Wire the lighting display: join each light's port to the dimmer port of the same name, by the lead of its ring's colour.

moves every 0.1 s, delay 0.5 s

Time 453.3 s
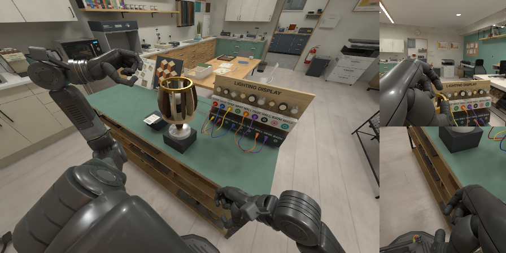C542 R523622281454585475479517596015t517526606i517568608m507544574r490540566l478539560e594619220 L461535351587549497464561430010t517471607i518436608m506457574r490460566l479461560e423603324 E537541

B503563530
B503562529
B504562529
B504559528
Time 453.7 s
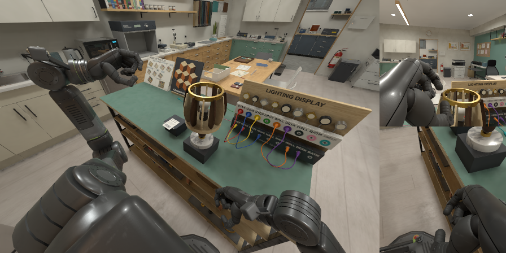C542 R523622281455585475479517596015t517526606i517568608m507544574r490540566l478539560e594619219 L461535351587549497464561430010t517471607i518436608m506457574r490460566l479461560e423603323 E537541

B503555527
B502553525
B503549522
B503544520
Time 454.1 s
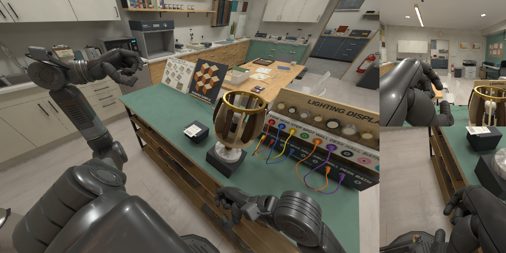C542 R523622281455585475479517596015t517526606i517568608m507544574r490540566l478539560e594619219 L462535351587549497464561430010t517471607i518436608m506457574r490460566l479461560e423603324 E537541

B502540519
B502534517
B502529514
B502522510
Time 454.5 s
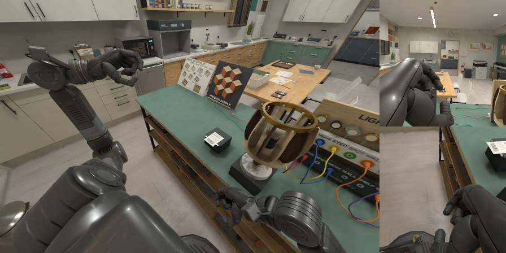C542 R523622281455585475479517596015t517526606i517568608m507544574r490540566l478539560e595619218 L462535351587549497464561430010t517471607i518436608m506457574r490460566l479461560e424603323 E537541

B501516507
B501510505
B500505503
B502505503
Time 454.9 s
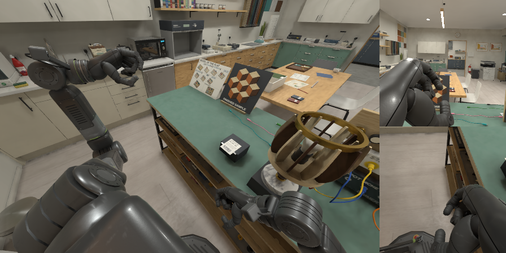C542 R524622281455585475479517596015t517526606i517568608m507544574r490540566l478539560e596619218 L462535350587548497464561430010t517471607i518436608m506457574r490460566l479461560e424603323 E537541

B505510505
B509518509
B513525513
B517533516
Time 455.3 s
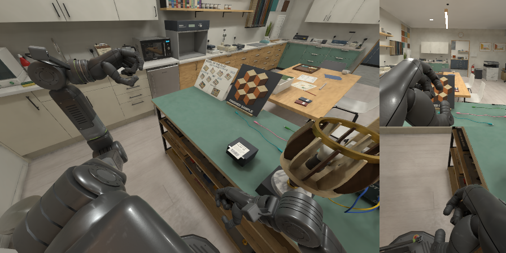C542 R524622281455585475479517596015t517526606i517568608m507544574r490540566l478539560e595619218 L462535350587549497464561430010t517471607i518436608m506457574r490460566l479461560e424603323 E537541

B520539519
B523545523
B525550526
B526554528
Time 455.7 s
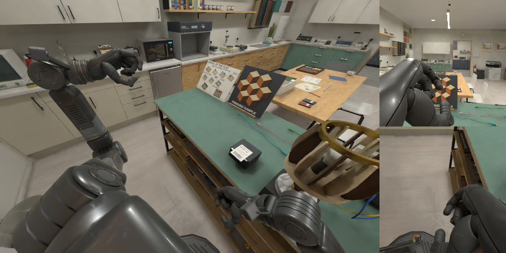C542 R523622282454585475479517596015t517526606i517568608m507544574r490540566l478539560e594619221 L461535351587549498464562430010t517471607i518436608m506457574r490460566l479461560e423603325 E537541

B528558529
B530561531
B531562532
B530562532
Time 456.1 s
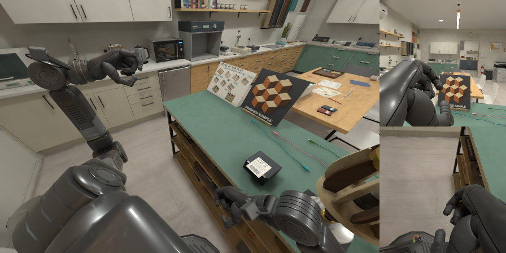C542 R523622281454585475479517596015t517526606i517568608m507544574r490540566l478539560e594619220 L461535351587549497464561430010t517471607i518436608m506457574r490460566l479461560e423603324 E537541

B530562531
B529561531
B528558530
B527555529
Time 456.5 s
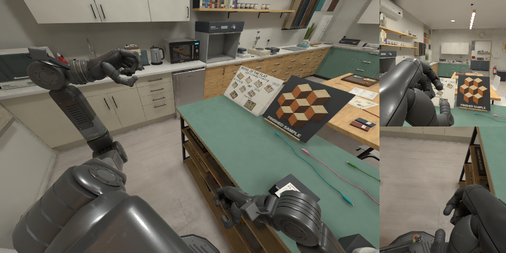C542 R523622281455585475479517596015t517526606i517568608m507544574r490540566l478539560e594619220 L461535351587549497464561430010t517471607i518436608m506457574r490460566l479461560e423603323 E537541

B526551526
B524547524
B520540520
B517534517
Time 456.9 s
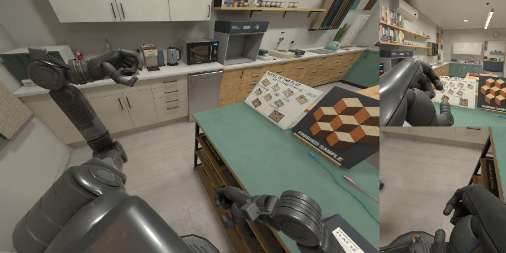C542 R523622281455585475479517596015t517526606i517568608m507544574r490540566l478539560e595619219 L462535351587549497464561430010t517471607i518436608m506457574r490460566l479461560e424603323 E537541

B514528514
B511521511
B507513507
B504506504
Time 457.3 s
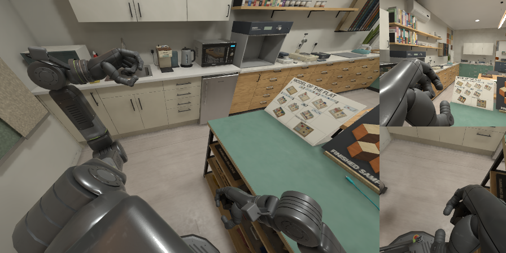C542 R523622281455585475479517596015t517526606i517568608m507544574r490540566l478539560e595619218 L462536351587549497464561430010t517471607i518436608m506457574r490460566l479461560e424603322 E537541

B508501506
B521500514
B537501523
B546502529
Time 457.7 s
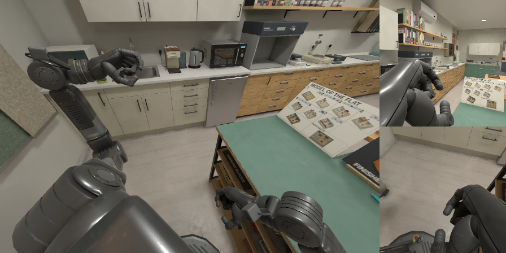C542 R524622280455585475479517596015t517526606i517568608m507544574r490540566l478539560e596619218 L462535350587549497464561430010t517471607i518436608m506457574r490460566l479461560e424603322 E537541

L505503511499501500500 B546502529
B538502524
B524501515
hold
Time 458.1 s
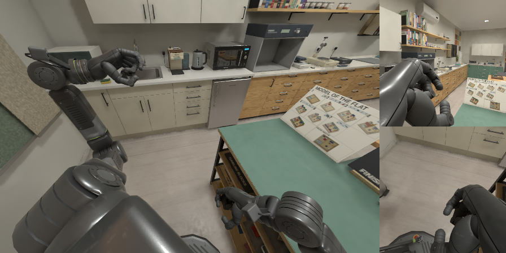C541 R524621282455586476479516596015t517526606i517568608m507544574r490540566l478539560e596619222 L462535351587548498464562430010t517471607i518436608m506457574r490460566l479461560e425603327 E537541

hold
hold
hold
hold
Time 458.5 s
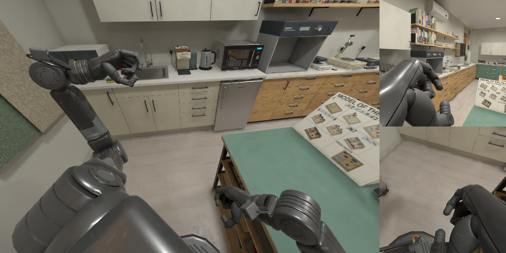C542 R522622280454585474479518596015t517526606i517568608m507544574r490540566l478539560e593619217 L461536351587549496463561430010t517471607i518436608m506457574r490460566l479461560e422603320 E537541

hold
hold
hold
hold
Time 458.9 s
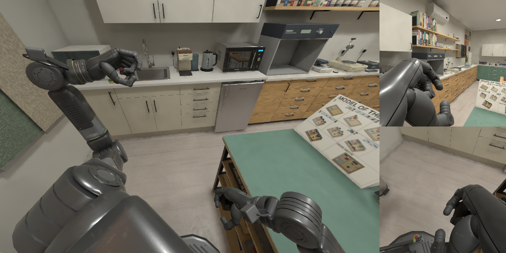C542 R523621281455586475479517596015t517526606i517568608m507544574r490540566l478539560e595619221 L462535351588548497464562430010t517471607i518436608m506457574r490460566l479461560e425603325 E537541

hold
hold
E496500
E480500
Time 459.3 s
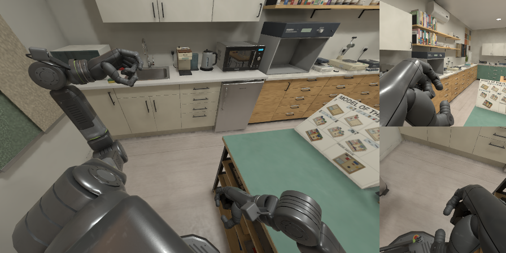C542 R523622281454585475479517596015t517526606i517568608m507544574r490540566l478539560e594619219 L462535351587548497463561430010t517471607i518436608m506457574r490460566l479461560e424603323 E537541

E454499
E423498
E393496
E367495
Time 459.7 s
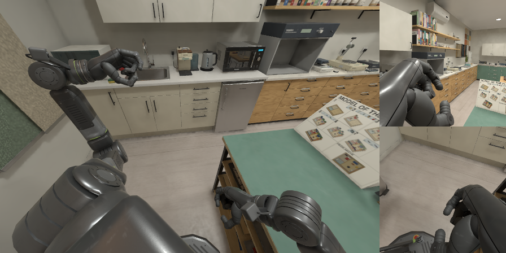C542 R523622281455585475479517596015t517526606i517568608m507544574r490540566l478539560e595619220 L461535351588548497464562430010t517471607i518436608m506457574r490460566l479461560e424603323 E537541

E348495
E336495
E331495
E335495
